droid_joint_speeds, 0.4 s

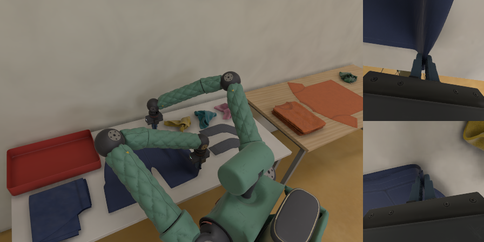R joints -55 145 38 95 -63 63 -118, 831 -296 858, -2 -5 -100, -37 -93 5, 6. L joints 114 3 -103 125 104 -63 95, 399 -220 889, -3 -7 -100, -37 -92 8, 9. Torso joints 520. Base. Camera -24 602 1990, 44 -62 -65, -77 -63 9

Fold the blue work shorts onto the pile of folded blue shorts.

[-0.05, 0.04, 0.20, -0.09, -0.03, 0.24, 0.07, 0.94, 0.08, 0.34, 0.11, 0.12, 0.16, -0.03, -0.21, 0.96, -0.001, 0.000, -0.001, -0.002]
